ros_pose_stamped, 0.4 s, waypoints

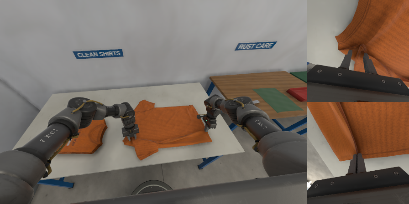R 495 -472 33, -24 0 -97, 97 -3 -24, 2. L 482 113 43, -17 1 -99, 22 -98 -4, 34. Base. Head -6 48. Camera 129 -8 827, 67 -7 -74, -10 -99 0
right_pose: {position: {x: 0.4952, y: -0.4717, z: 0.0328}, orientation: {x: -0.711, y: -0.692, z: 0.087, w: 0.085}}
right_gripper: {position: 0.0020}
left_pose: {position: {x: 0.4819, y: 0.1133, z: 0.0429}, orientation: {x: -0.990, y: -0.110, z: 0.086, w: 0.013}}
left_gripper: {position: 0.0341}
base: {forward: 0.0000, left: 0.0000, turn_left: 0.000}
head: {pan: -0.103, tilt: 0.837}

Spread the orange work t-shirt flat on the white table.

right_gripper: {position: 0.0000}
left_pose: {position: {x: 0.4815, y: 0.1148, z: 0.0690}, orientation: {x: -0.990, y: -0.115, z: 0.085, w: 0.013}}
left_gripper: {position: 0.0371}
head: {pan: -0.103, tilt: 0.836}
